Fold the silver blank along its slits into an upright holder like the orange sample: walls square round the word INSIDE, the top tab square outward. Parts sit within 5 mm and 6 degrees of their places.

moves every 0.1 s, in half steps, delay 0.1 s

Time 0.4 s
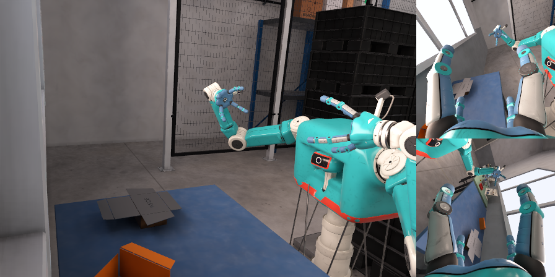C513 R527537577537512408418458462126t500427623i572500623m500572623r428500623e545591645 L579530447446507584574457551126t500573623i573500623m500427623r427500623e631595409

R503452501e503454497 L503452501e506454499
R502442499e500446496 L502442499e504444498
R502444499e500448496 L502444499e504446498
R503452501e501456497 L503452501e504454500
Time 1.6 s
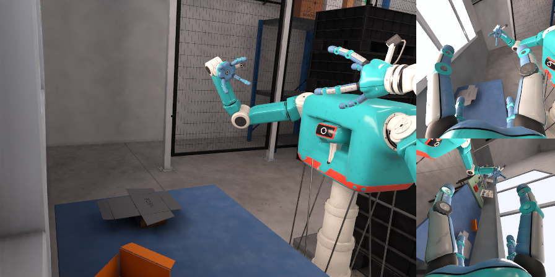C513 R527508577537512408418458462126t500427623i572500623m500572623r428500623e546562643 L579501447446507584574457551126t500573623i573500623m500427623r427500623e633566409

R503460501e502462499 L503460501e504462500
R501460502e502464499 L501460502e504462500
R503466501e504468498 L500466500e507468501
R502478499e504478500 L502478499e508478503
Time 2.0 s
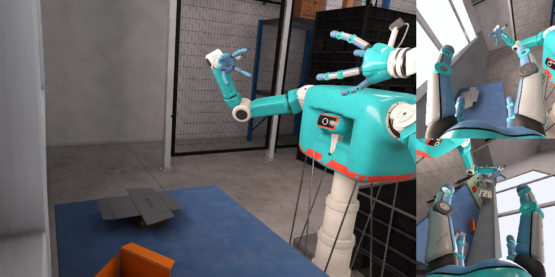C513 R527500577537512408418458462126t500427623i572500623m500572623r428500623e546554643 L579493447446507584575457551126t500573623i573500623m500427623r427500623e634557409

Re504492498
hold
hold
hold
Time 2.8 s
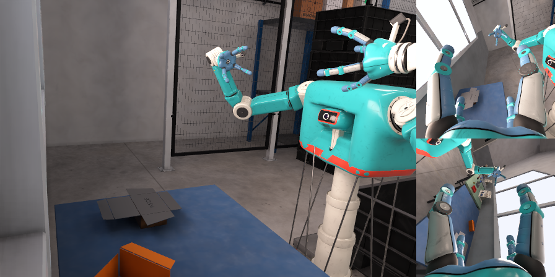C513 R527499577537512408418458462126t500427623i572500623m500572623r428500623e547551642 L579491447446507584575457551126t500573623i573500623m500427623r427500623e635554409

B536500510
B547501514
R493500499 B554501517
B557501515
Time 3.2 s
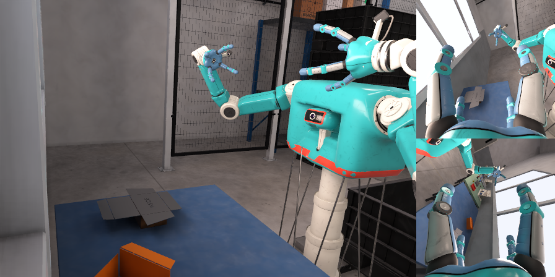C513 R509499568540512409419458459126t500427623i572500623m500572623r428500623e531551636 L565491441444507582573457554126t500573623i573500623m500427623r427500623e624554405

B556502511
B549502509
B538502504
B525503499
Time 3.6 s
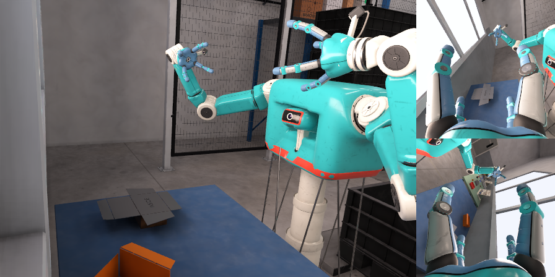C513 R486499556544512411421458455126t500427623i572500623m500572623r428500623e504551624 L548492431440508580570457557126t500573623i573500623m500427623r427500623e609554398

hold
hold
hold
hold
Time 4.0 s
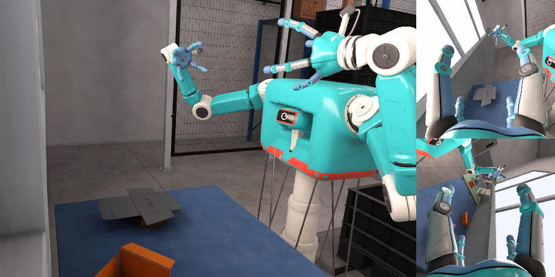C513 R484499556543512411421458456126t500427623i572500623m500572623r428500623e498551623 L545491430440507580571457557126t500573623i573500623m500427623r427500623e603554396

hold
hold
hold
hold
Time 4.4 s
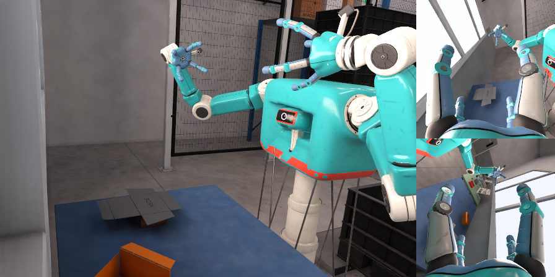C513 R483499556543512411421458456126t500427623i572500623m500572623r428500623e498551623 L544491430441507580571457556126t500573623i573500623m500427623r427500623e603554396

hold
hold
R499506492504502498500t500506500i494500500m500494500r506500500 L493506503499500498500t500494500i494500500m500506500r506500500 B500500500
R498514481510504493500t500512500i488500500m500488500r512500500 L485518506t500488500i488500500m500512500r512500500
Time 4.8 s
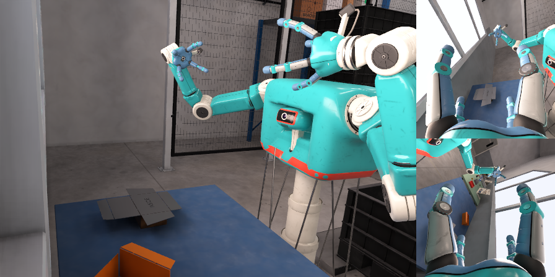C513 R483499556543512411421458456126t500428623i572500623m500572623r428500623e499551623 L544491430441508580571457557126t500573623i573500623m500427623r427500623e603554396

R494522472517508488500t500511500i489500500m500489500r511500500 L475528509500498496500t500488500i488500500m500512500r512500500
R492526466522512486500t500509499i490500499m500490499r510500499 L469532509499496492500t500491500i489500500m500511500r511500500
R492530462525516482500t500506500i490500500m500490500r510500500 L466538513498496490500t500494500i489500500m500511500r511500500
R490534458526518480500t500505500i489500500m500489500r511500500 L463544514498496490500t500495500i489500500m500511500r511500500
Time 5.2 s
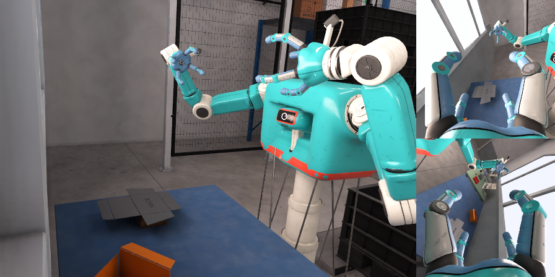C513 R482505549539521410414472457104t500441623i558500623m500558623r442500623e498550623 L538498432440511579568455558103t500559624i558500623m500442623r442500623e602556397

R488542453526518480500t500505500i488500500m500488500r512500500 L456552515498494490500t500495500i489500500m500511500r511500500
R488546448527520482500t500506500i489500500m500489500r511500500 L452556515499494492500t500494500i489500500m500511500r511500500
R487550445526520480500t500508500i489500500m500489500r511500500 L450560515499496492500t500493500i489500500m500511500r511500500
R486552443524522481500t500508500i488500500m500488500r512500500 L449564518498496490500t500492500i488500500m500512500r512500500
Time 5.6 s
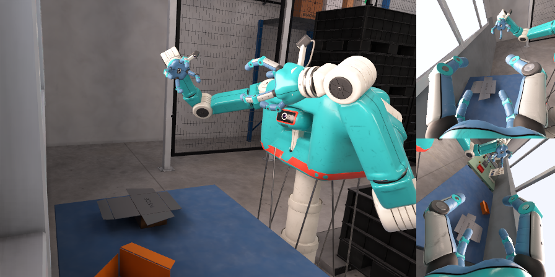C513 R478515538530534411406493466084t500448623i545500623m500545623r455500623e498549622 L527510435438516577562451561083t500552624i545500624m500455624r455500624e602561399

R487556440524524481500t500509500i488500500m500488500r512500500 L447568519498494490500t500491500i488500500m500512500r512500500
R487558440524524481500t500508500i488500500m500488500r512500500 L446570517498494490500t500491500i488500500m500512500r512500500
R487560440522524481500t500511500i487500500m500487500r513500500 L446574517498496490500t500489500i488500500m500512500r512500500
R485562441521526482500t500512500i487500500m500487500r513500500 L446576517499494492500t500488500i494500500m500506500r506500500
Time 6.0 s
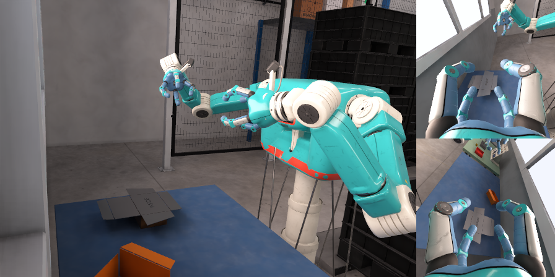C513 R474528525520546413402513484060t500458623i532500624m500532624r468500624e497549618 L515526439437522574556447564059t500541624i532500624m500468624r468500624e599566403

R486564443521526482500t500512500i487500500m500487500r513500500 L446578517499494492500t500487500i495500500m500505500r505500500
R486564443521526482500t500513500 L449580518498494490500t500495499i493500498m500507498r507500498
R488564444520528485500t500513499i493500499m500493499r507500499 L451578517498494490500t500487495i478500491m500522491r522500491
R489566446520530485500t500513499i495500499m500495499r505500499 L453578517499494492500t500497499i496500499m500504499r504500499e482528528
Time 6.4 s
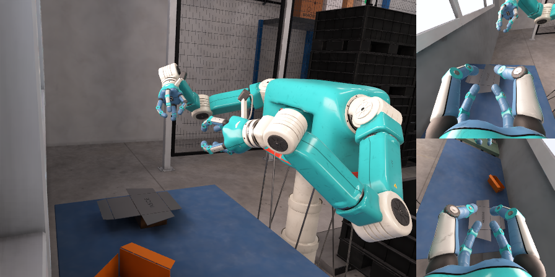C513 R470543512511556418404527506031t500474623i519500624m500519624r481500624e495550611 L503543443435527571550444566039t500529623i523500623m500477623r477500623e596572407

R489566450517530484500t500504498i492500497m500492497r508500497 L454578516499494492500t500488496i488500494m500512494r512500494e482528530
R490564452517530484500t500512494i478500488m500478488r522500488 L456578515498494490500t500501502i511500504m500489504r489500504e483522527
R491562454515532485500t500502501i499500500m500499500r501500500 L460576513496494491500t500502502
R490562457516532486500t500509497i490500495m500490495r510500495 L464574513497494493500
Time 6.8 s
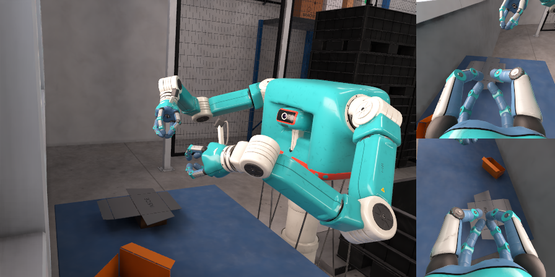C513 R467558502501566425412536531008t500486620i506500619m500507619r494500619e495551603 L493561446435532568543441569024t500521621i517500620m500483620r483500620e593577413

R491560460514532487500t500496503i508500504m500507503r492500504 L466572513499494492500
R493556464514534487500t500501499i499500499m500498499r501500499 L468570512499494492500
R494554467514534487500t500497503i508500503m500506503r492500503 L472566510499494492500
R495552469512534488500 L476562510498494490500
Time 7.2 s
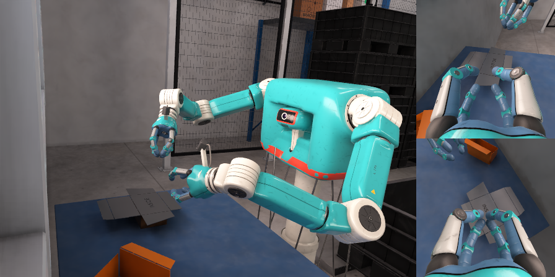C513 R465571493491574434427540555010t500487621i509500621m500510621r491500621e496553594 L485577448434537565537440571035t500525623i524500623m500476623r476500623e590581418

R497548473511536491500 L477556508498494490500
R498544475511536491500 L480554509499494492500
R497540479509536491500i501500501r499500501 L484548507499492492500
R498536481508536492500m500501500 L487542506499492492500e491512519
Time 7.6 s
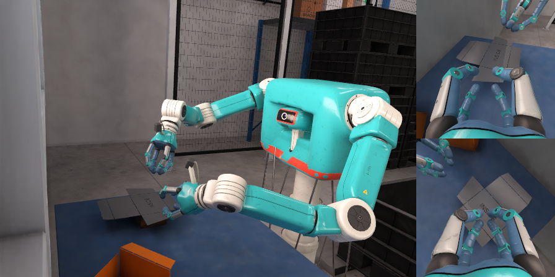C513 R463583487481581444448540575015t500486623i515500623m500514623r485500623e498555585 L480590450434542562529438573035t500525623i525500623m500475623r476500623e587582422

R500528485508534494500 L489534505497494493500
R500524489507532495500 L491532504497494493500
R500518491505524496500 L493522503
R501514493503516497500 L497514503501498497500
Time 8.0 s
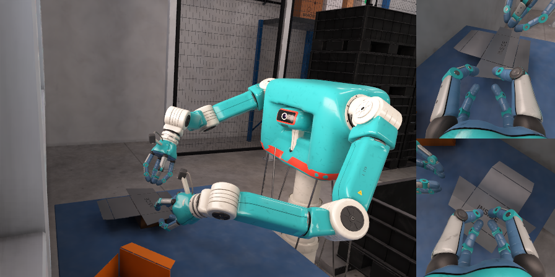C513 R462589485472584454470538587016t500485623i515500623m500515623r485500623e501556577 L477598450433546558522438575035t500525623i525500623m500475623r476500623e585584425

L499506503501498497500
hold
hold
hold
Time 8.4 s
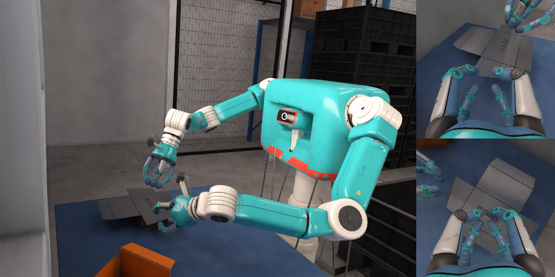C513 R462591484471585456475538589016t500485623i515500623m500515623r485500623e502556575 L476600451433547558521437575035t500525623i525500623m500475623r475500623e584584426

hold
hold
L503494501
R503494501
hold
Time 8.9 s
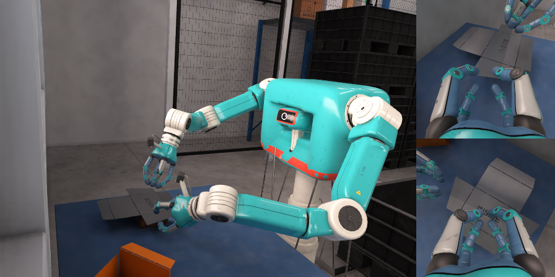C513 R462591484471585456474537589016t500485623i515500623m500515623r485500623e502556575 L476600451433547558521437575035t500525623i525500623m500475623r475500623e584584425

L502496499
hold
L503496501
R499504498499502503500 L501502502
R495518493497502503500 L499512503
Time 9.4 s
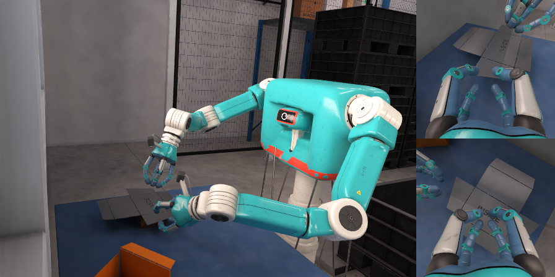C513 R462591484471585456474537589016t500485623i515500623m500515623r485500623e502556575 L476599451433547558521437575035t500525623i525500623m500475623r476500623e584584425

R491532489497502503500 L495520504
R488536488495502504500e508510492 L493524503499500503500
R490536487495500504500 L493522505
R491534491495500504500 L495516509
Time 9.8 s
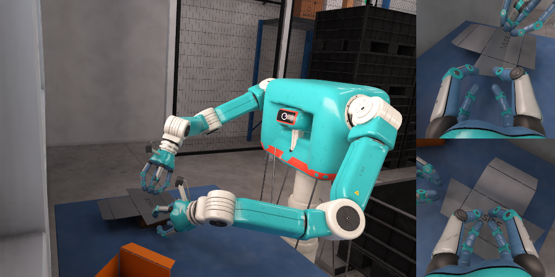C513 R460597482468583455475539589016t500485623i515500623m500515623r485500623e503558573 L475604451433547558521438575035t500525623i525500623m500475623r475500623e583585427

R496530495 L494506511
R499524498 L492498517
R502520499 L492496521
R501520502 L491496524
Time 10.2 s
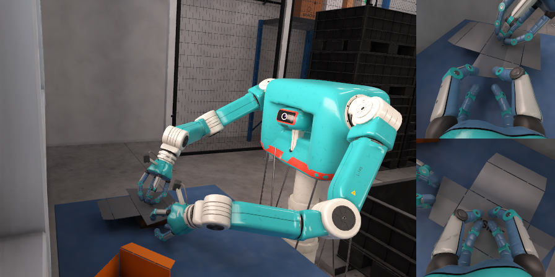C513 R458604480467582453474540588015t500486623i515500623m500514623r486500623e505561572 L473606454433546558522438575035t500525623i525500623m500475623r475500623e582585429

R500524504 L490498522
R499526503m500504503r495500503 L490498517
Rm500507504r493500504 L492498512
Rm500509505r490500505
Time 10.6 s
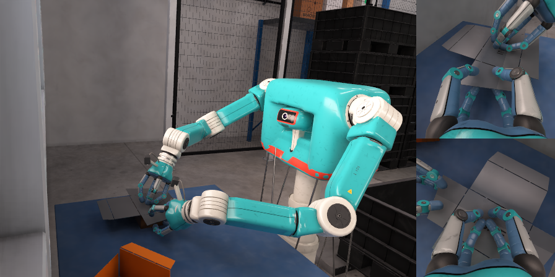C513 R458605480466581452473541587010t500486623i515500623m500508620r492500620e506561571 L472606458433546558521438575035t500525623i525500623m500475623r475500623e580585431

R499522503m500511506r488500506 L497500499
Rm500512506r487500506
Rm500514506r485500506
Rm500515507r484500507
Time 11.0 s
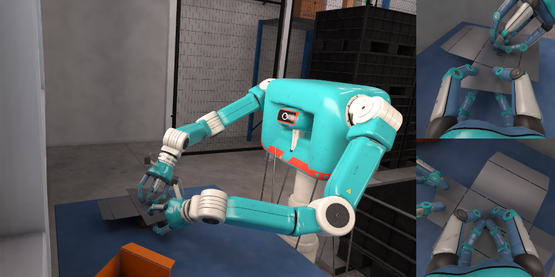C513 R458605480466581452473541587009t500486623i515500623m500508620r492500620e506561571 L471606459433546558521438575035t500525623i525500623m500475623r475500623e580585431

Rm500517507r483500507
Rm500518507r481500507 L497502497
Rm500519508r480500508
Rm500521508r478500508
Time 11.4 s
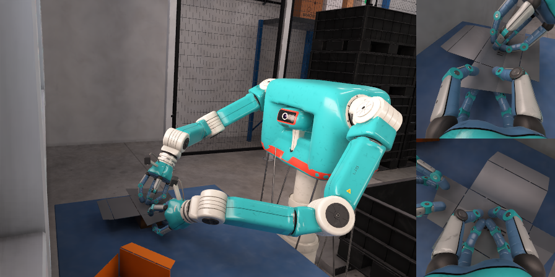C513 R458605480466581452473541587009t500486623i515500623m500508620r492500620e506561571 L471606459433547557521438575035t500525623i525500623m500475623r475500623e579585431

Rm500522508r477500508 L497498499
Rm500523508r476500508
Rm500524508r475500508
R500526504m500525508r474500508
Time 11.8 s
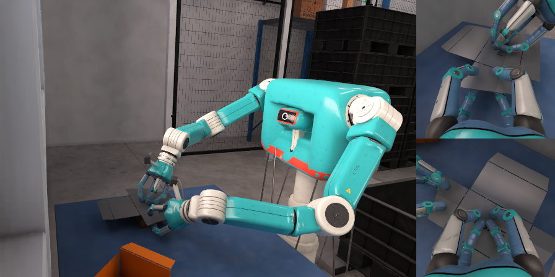C513 R458604480466581452473541587011t500486623i515500623m500510621r490500621e506561571 L471606459433546558521438575035t500525623i525500623m500475623r475500623e579585431

Rm500526507r473500507
Rm500526507r473500507
Rm500527507r472500507
hold
